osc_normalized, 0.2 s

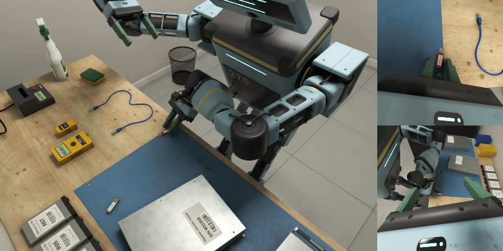R 418 -217 344, -1 82 -57, 95 18 24, 110. L 419 -116 20, 65 -13 -75, -21 -98 -1, 26. Camera 844 447 765, -47 -51 -72, -73 69 0

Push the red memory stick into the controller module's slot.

[0.000, 0.000, 0.000, 0.000, 0.000, 0.000, -1.00, 0.003, 0.003, -0.008, 0.000, 0.000, 0.000, 0.52]
